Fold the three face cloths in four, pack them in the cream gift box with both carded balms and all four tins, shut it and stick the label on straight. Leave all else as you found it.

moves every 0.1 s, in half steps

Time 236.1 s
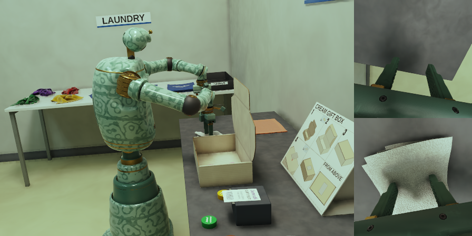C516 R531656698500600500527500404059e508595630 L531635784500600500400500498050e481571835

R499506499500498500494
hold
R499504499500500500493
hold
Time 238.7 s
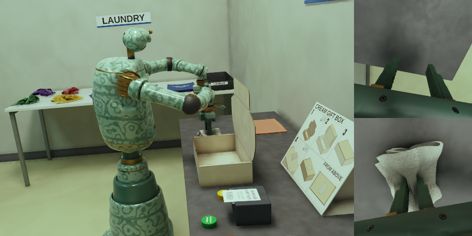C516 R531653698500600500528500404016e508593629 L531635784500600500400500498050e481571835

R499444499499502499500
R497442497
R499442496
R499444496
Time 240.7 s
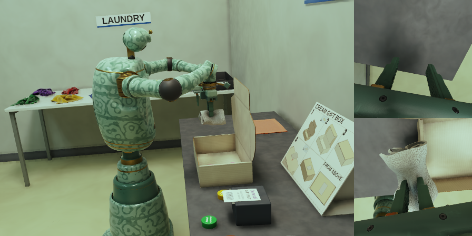C516 R532614648500600500514500401016e488568593 L531635784500600500400500498050e481571835

R502498411500508500500
R502500411500508500500
R504500412500508500500
R504498415499508499500
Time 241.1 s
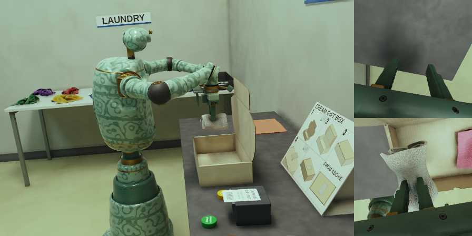C516 R533614629500600501509501400016e477569585 L531635784500600500400500498050e481571835

R504498415497506500500
R504500415499506501500
R505504417500506500500
R506506415
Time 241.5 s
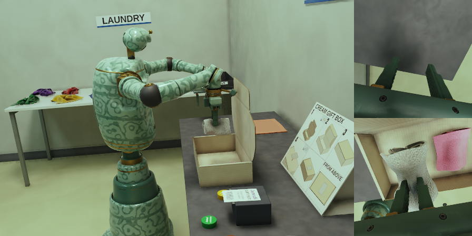C516 R534615611500600500506500400016e469569581 L531635784500600500400500498050e481571835

R505508417499504499500
R505508420
R506512427500506500500
R507512434
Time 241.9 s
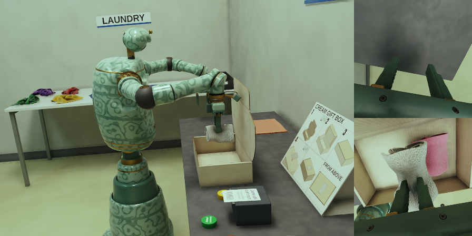C516 R535617595500600500504500400016e465571579 L531635784500600500400500498050e481571835

R504514442
R502516452497504500500
R502520463
R501524472
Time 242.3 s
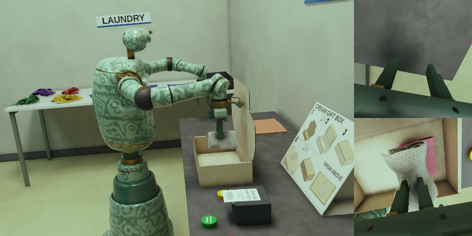C516 R536621585500600499502499400016e464572579 L531635784500600500400500498050e481571835

R501534477
R501544480
R501554486501502499500
R500556489
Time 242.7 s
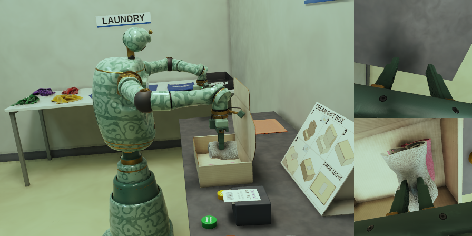C516 R536631581500600500502500400016e463574579 L531635784500600500400500498050e481571835

R500536494
hold
R499498501
hold
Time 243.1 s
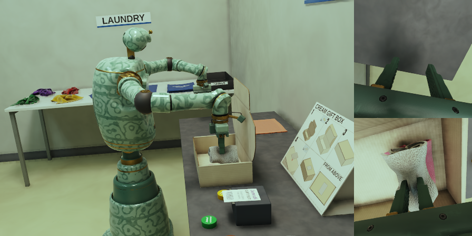C516 R536634581500600500502500400016e463575579 L531635784500600500400500498050e481571835

hold
R500498500500502500500
hold
R499500501
R498506504500502500500
R498512510
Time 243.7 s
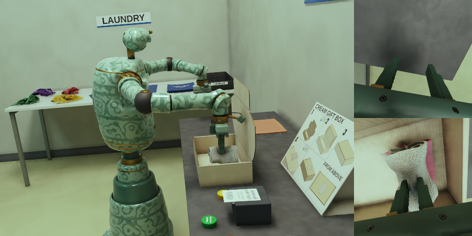C516 R536635581500600500502500400016e463575579 L531635784500600500400500498050e481571835

R498514513
R498516510500502500500
R498518507
R498520504
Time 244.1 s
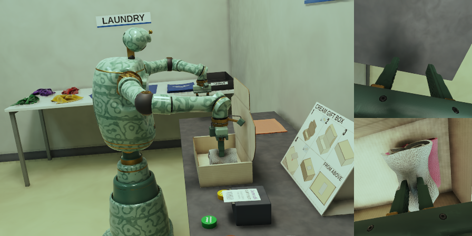C516 R536639584500600500501500400016e464576579 L531635784500600500400500498050e481571835

R499520501
R499520499
R500520494500502500500
R500522492
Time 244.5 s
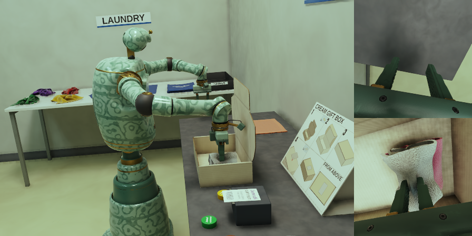C516 R536644583500600500501500400016e464577579 L531635784500600500400500498050e481571835

R499520490
R499516487
R499516487
R500514489
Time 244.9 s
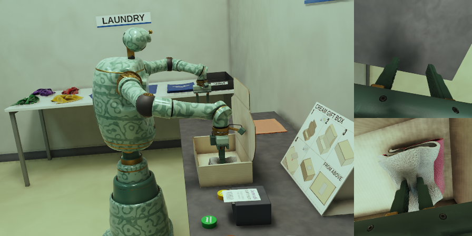C516 R536647580500600500501500400016e465578580 L531635784500600500400500498050e481571835

R500510492
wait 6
R499502499
R499504499
hold
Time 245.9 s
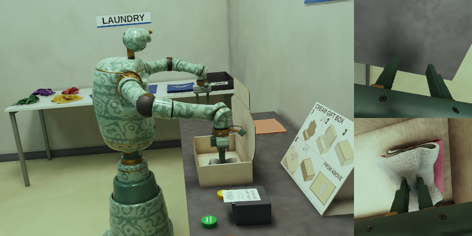C516 R536648580500600500501500400016e465579580 L531635784500600500400500498050e481571835

hold
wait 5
R500502500500500500510
R500502500500500500508
hold
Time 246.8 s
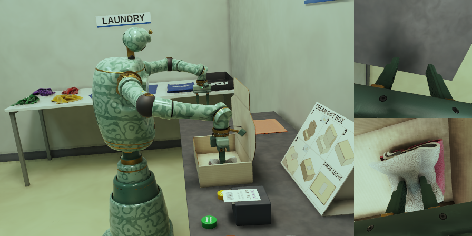C516 R536648580500600500501500400024e465579580 L531635784500600500400500498050e481571835

R497502500
hold
hold
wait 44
R500500500500500500512
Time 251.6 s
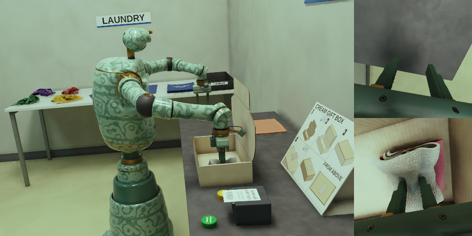C516 R536648580500600500501500400024e465579580 L531635784500600500400500498050e481571835

hold
hold
hold
R499502499501500501512
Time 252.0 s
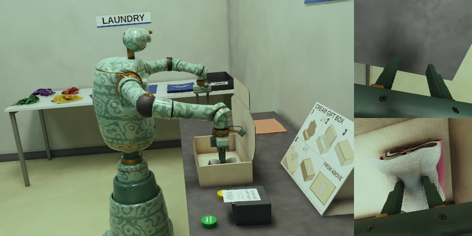C516 R536648580500600500501500400036e465579580 L531635784500600500400500498050e481571835

hold
R499502499500500500500
hold
R497502500500500500512
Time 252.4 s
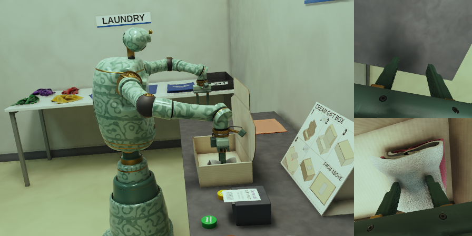C516 R536648580500600500501500400048e465579580 L531635784500600500400500498050e481571835

hold
R500504500
hold
R500502500500500500512
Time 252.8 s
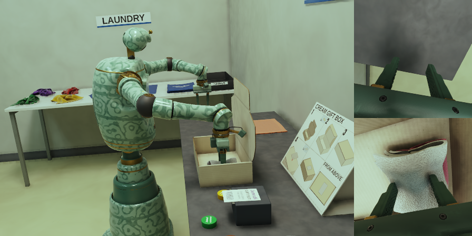C516 R536649580500600500501500400060e465579580 L531635784500600500400500498050e481571835

hold
R499502499
hold
R499504499500500500513
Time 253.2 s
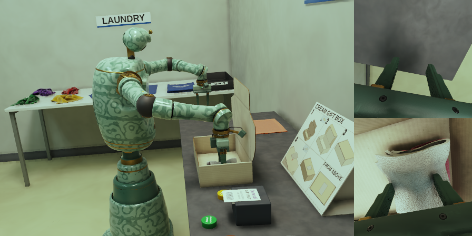C516 R536649580500600500501500400071e465579580 L531635784500600500400500498050e481571835

hold
hold
hold
hold
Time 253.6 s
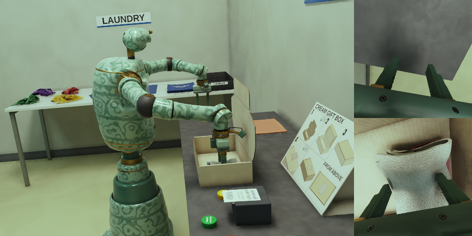C516 R536650580500600500501500400084e465579580 L531635784500600500400500498050e481571835

hold
hold
R500478500
R499456501500500500497
R499442501
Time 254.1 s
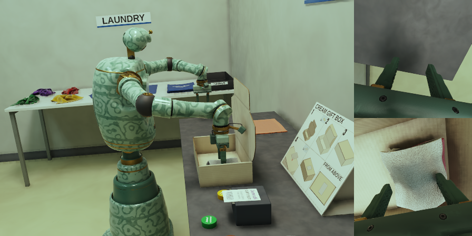C516 R536644580500600500501500400081e464578579 L531635784500600500400500498050e481571835

R498438504500500500488
R491436511
R481436518500500500489
R471440524
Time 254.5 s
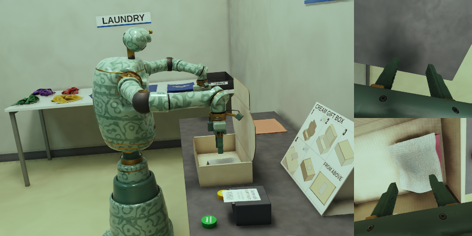C516 R534630582500600499501499400058e461575578 L531635784500600500400500498050e481571835

R465444530501500499492
R462454532
R463464531501498501500
R477480519
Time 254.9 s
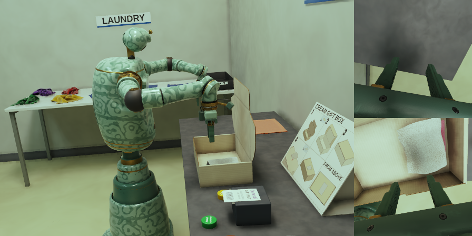C516 R526621589501600500502500400050e455572576 L531635784500600500400500498050e481571835

hold
R499500501
hold
hold
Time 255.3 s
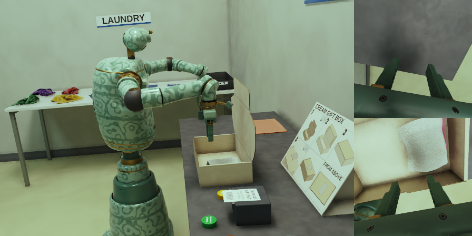C516 R526621589500600500502500400050e454571576 L531635784500600500400500498050e481571835

R515508489500500500503
R531516477500500500506
R538524470
R539528469500500500504
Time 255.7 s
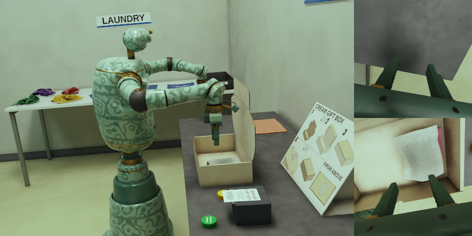C516 R532625584500600501502501400060e459573577 L531635784500600500400500498050e481571835

R537534472
R534540474499500499504
R525544480
R518546487
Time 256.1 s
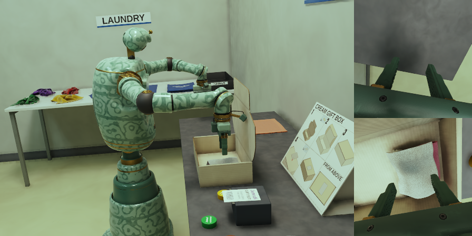C516 R538634579500600500502500400064e465576580 L531635784500600500400500498050e481571835

R510546493
R504546496500502500500
R501544499
R500540500
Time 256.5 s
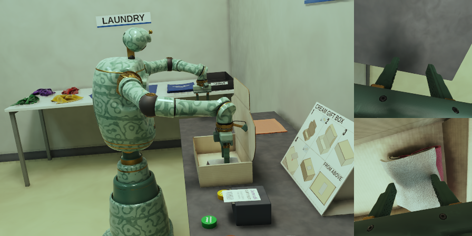C516 R540644579499600500501500400064e468579581 L531635784500600500400500498050e481571835

R499524499
R500508500
hold
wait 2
R499502499
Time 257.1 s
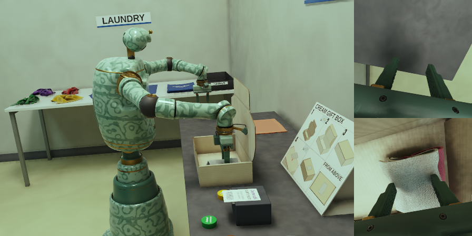C516 R540646579500600500501500400064e468580581 L531635784500600500400500498050e481571835

R499504499
R499506501
R499506501
R500506500
